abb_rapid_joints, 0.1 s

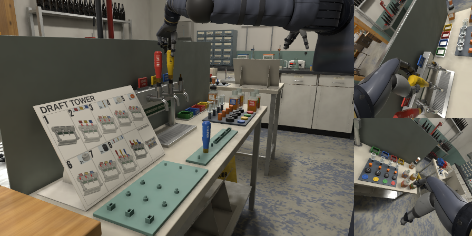R joints 111 94 -89 129 -99 77 -144, 419 -379 1226, 0 0 -100, 100 0 0, 96, tips 15 -12 123, 21 106 124, 4 106 125, -13 107 122, -28 104 102. L joints 94 51 -83 80 84 -66 12, 657 288 1200, -3 1 -100, -95 32 3, 25, tips 16 -26 124, 24 -65 125, 7 -66 125, -10 -40 59, -21 -39 54. Torso joints 825. Base. Camera -282 1060 1233, 73 -63 -26, -65 -76 0
T_ROB_R: MoveAbsJ [110.7,93.9,-89.5,128.8,-99.1,77.1,-144.0], vmax, fine, tool0;
T_ROB_R: g_MoveTo 96.0;
T_ROB_R: Set_thumb [15.0,-12.0,123.1];
T_ROB_R: Set_index [21.1,105.6,124.2];
T_ROB_R: Set_middle [3.9,106.3,125.3];
T_ROB_R: Set_ring [-12.5,106.7,121.6];
T_ROB_R: Set_little [-28.1,104.4,102.2];
T_ROB_L: MoveAbsJ [93.6,50.5,-82.7,79.9,83.7,-65.8,11.7], vmax, fine, tool0;
T_ROB_L: g_MoveTo 24.5;
T_ROB_L: Set_thumb [15.9,-25.8,124.2];
T_ROB_L: Set_index [23.9,-65.0,124.9];
T_ROB_L: Set_middle [6.5,-65.7,124.9];
T_ROB_L: Set_ring [-9.8,-39.8,59.3];
T_ROB_L: Set_little [-21.0,-39.2,53.9];
Set_torso [825.5];
Set_base [0.0,0.0,0.0];

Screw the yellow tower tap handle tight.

T_ROB_R: MoveAbsJ [111.0,93.6,-89.1,128.4,-98.6,77.7,-144.2], vmax, fine, tool0;
T_ROB_L: MoveAbsJ [92.0,47.7,-79.2,68.9,100.3,-69.0,-23.1], vmax, fine, tool0;
T_ROB_L: g_MoveTo 9.6;
T_ROB_L: Set_thumb [15.9,-41.9,120.2];
T_ROB_L: Set_index [22.8,-58.5,123.3];
T_ROB_L: Set_middle [6.3,-57.8,122.0];
T_ROB_L: Set_ring [-9.9,-40.4,58.0];
T_ROB_L: Set_little [-20.9,-39.7,52.2];
Set_torso [821.4];
Set_base [0.0,0.1,0.0];
